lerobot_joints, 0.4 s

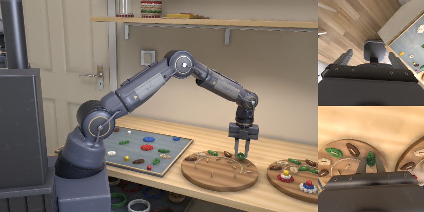R joints 80 39 -10 58 5 63 -62, 110 -768 49, 0 0 -100, -44 -90 0, 26. L joints -31 20 -7 88 -16 81 28, 431 111 291, 0 0 -100, 0 -100 0, 110. Torso joints 492. Base. Camera -940 -178 582, 93 -22 -28, -23 -97 2
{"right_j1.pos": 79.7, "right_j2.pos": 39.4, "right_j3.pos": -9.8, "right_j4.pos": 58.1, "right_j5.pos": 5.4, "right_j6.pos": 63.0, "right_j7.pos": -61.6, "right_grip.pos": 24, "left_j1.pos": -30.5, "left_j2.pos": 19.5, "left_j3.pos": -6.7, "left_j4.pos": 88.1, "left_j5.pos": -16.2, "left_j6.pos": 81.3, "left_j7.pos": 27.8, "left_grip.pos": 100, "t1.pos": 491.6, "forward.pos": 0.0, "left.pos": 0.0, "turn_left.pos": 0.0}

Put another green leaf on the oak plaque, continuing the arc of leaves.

{"right_j1.pos": 79.5, "right_j2.pos": 39.8, "right_j3.pos": -10.0, "right_j4.pos": 58.3, "right_j5.pos": 5.5, "right_j6.pos": 62.6, "right_j7.pos": -60.7, "right_grip.pos": 18, "left_j1.pos": -30.5, "left_j2.pos": 19.5, "left_j3.pos": -6.7, "left_j4.pos": 88.1, "left_j5.pos": -16.2, "left_j6.pos": 81.3, "left_j7.pos": 27.8, "left_grip.pos": 100, "t1.pos": 491.6, "forward.pos": 0.0, "left.pos": 0.0, "turn_left.pos": 0.0}
